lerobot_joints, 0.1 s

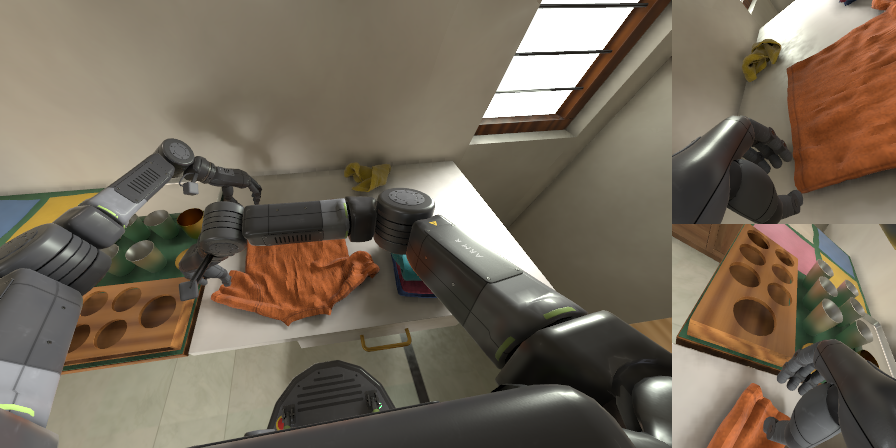R joints 75 -7 -87 85 60 -60 22, 361 236 891, -1 -3 -100, 30 95 -4, 40, tips 15 19 124, 21 75 125, 4 74 125, -13 75 121, -28 77 110. L joints 75 30 -72 48 109 -66 -65, 622 192 883, 2 -6 -100, -31 95 -7, 34, tips 15 -22 124, 21 -71 126, 4 -71 125, -13 -72 122, -27 -74 109. Torso joints 296. Base. Head -8 48. Camera 90 -9 1382, 63 -9 -77, -14 -99 1
{"right_j1.pos": 74.9, "right_j2.pos": -6.5, "right_j3.pos": -87.4, "right_j4.pos": 85.5, "right_j5.pos": 60.0, "right_j6.pos": -60.1, "right_j7.pos": 21.7, "right_grip.pos": 42, "right_thumb_x.pos": 15.0, "right_thumb_y.pos": 19.3, "right_thumb_z.pos": 124.5, "right_index_x.pos": 21.1, "right_index_y.pos": 74.6, "right_index_z.pos": 125.1, "right_middle_x.pos": 3.9, "right_middle_y.pos": 74.3, "right_middle_z.pos": 125.0, "right_ring_x.pos": -12.5, "right_ring_y.pos": 75.1, "right_ring_z.pos": 121.4, "right_little_x.pos": -27.7, "right_little_y.pos": 77.0, "right_little_z.pos": 109.5, "left_j1.pos": 74.9, "left_j2.pos": 30.2, "left_j3.pos": -71.6, "left_j4.pos": 48.1, "left_j5.pos": 108.9, "left_j6.pos": -65.8, "left_j7.pos": -64.6, "left_grip.pos": 35, "left_thumb_x.pos": 14.6, "left_thumb_y.pos": -22.3, "left_thumb_z.pos": 124.0, "left_index_x.pos": 21.0, "left_index_y.pos": -71.3, "left_index_z.pos": 125.6, "left_middle_x.pos": 4.2, "left_middle_y.pos": -71.4, "left_middle_z.pos": 125.3, "left_ring_x.pos": -12.7, "left_ring_y.pos": -71.8, "left_ring_z.pos": 122.0, "left_little_x.pos": -27.5, "left_little_y.pos": -73.9, "left_little_z.pos": 109.3, "t1.pos": 295.7, "forward.pos": 0.0, "left.pos": 0.0, "turn_left.pos": 0.0, "pan.pos": -8.0, "tilt.pos": 48.0}

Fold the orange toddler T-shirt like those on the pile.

{"right_j1.pos": 74.4, "right_j2.pos": -6.6, "right_j3.pos": -87.7, "right_j4.pos": 85.2, "right_j5.pos": 59.5, "right_j6.pos": -59.7, "right_j7.pos": 21.7, "right_grip.pos": 42, "right_thumb_x.pos": 15.4, "right_thumb_y.pos": 19.0, "right_thumb_z.pos": 123.9, "right_index_x.pos": 21.1, "right_index_y.pos": 74.8, "right_index_z.pos": 125.2, "right_middle_x.pos": 3.9, "right_middle_y.pos": 73.8, "right_middle_z.pos": 125.1, "right_ring_x.pos": -12.5, "right_ring_y.pos": 74.9, "right_ring_z.pos": 121.4, "right_little_x.pos": -27.7, "right_little_y.pos": 76.8, "right_little_z.pos": 109.5, "left_j1.pos": 74.4, "left_j2.pos": 30.4, "left_j3.pos": -71.6, "left_j4.pos": 48.6, "left_j5.pos": 108.7, "left_j6.pos": -65.4, "left_j7.pos": -64.5, "left_grip.pos": 36, "left_thumb_x.pos": 14.7, "left_thumb_y.pos": -22.0, "left_thumb_z.pos": 124.0, "left_index_x.pos": 21.0, "left_index_y.pos": -71.5, "left_index_z.pos": 125.7, "left_middle_x.pos": 4.2, "left_middle_y.pos": -71.4, "left_middle_z.pos": 125.4, "left_ring_x.pos": -12.7, "left_ring_y.pos": -71.7, "left_ring_z.pos": 122.1, "left_little_x.pos": -27.4, "left_little_y.pos": -73.7, "left_little_z.pos": 109.3, "t1.pos": 295.7, "forward.pos": 0.0, "left.pos": -0.1, "turn_left.pos": 0.0, "pan.pos": -8.1, "tilt.pos": 48.0}
